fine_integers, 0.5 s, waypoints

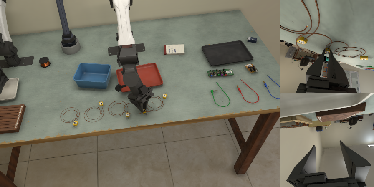R 362 -298 901, 97 4 -24, -6 100 -7, 75. L 488 333 814, 50 33 -80, -58 82 -2, 15. Camera 1164 285 1692, -66 4 -75, 12 99 -5
36224,-29847,90144,-1099,18054,-227,7500,48836,33328,81398,-7676,23993,2286,1489

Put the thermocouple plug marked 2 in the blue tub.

36226,-29840,90142,-1101,18055,-226,7500,47889,31669,87317,-7648,24244,2353,1021
